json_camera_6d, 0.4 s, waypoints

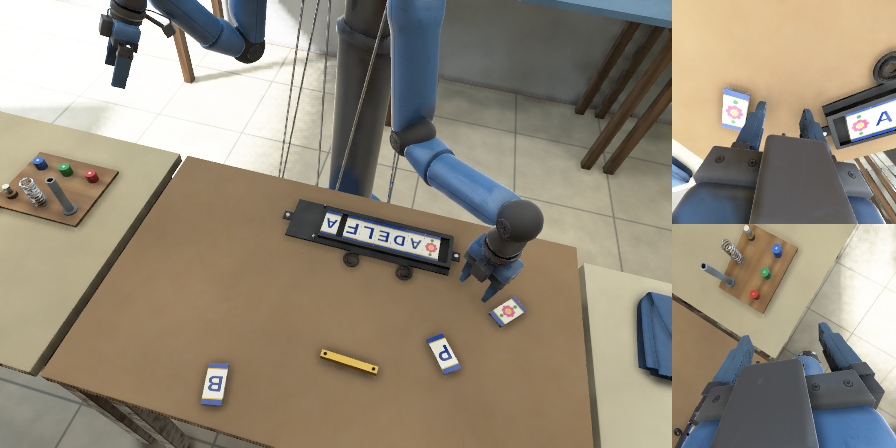R -505 -350 1015, -44 73 52, -44 -68 59, 94. L 297 128 931, -7 60 80, -63 -64 43, 50. Base. Camera 843, 6 -60 -80
{"right": {"position": [-0.505, -0.350, 1.015], "rotation": [-0.783, -0.032, -0.621, -0.437, -0.681, 0.587], "gripper": 0.094}, "left": {"position": [0.297, 0.128, 0.931], "rotation": [-0.771, 0.478, -0.421, -0.633, -0.645, 0.428], "gripper": 0.050}, "base": [0.000, 0.000, 0.000]}

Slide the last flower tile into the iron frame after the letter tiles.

{"right": {"position": [-0.505, -0.350, 1.015], "rotation": [-0.783, -0.032, -0.621, -0.437, -0.682, 0.587], "gripper": 0.094}, "left": {"position": [0.365, 0.162, 0.910], "rotation": [-0.853, 0.384, -0.353, -0.518, -0.702, 0.490], "gripper": 0.050}, "base": [0.000, 0.000, 0.000]}
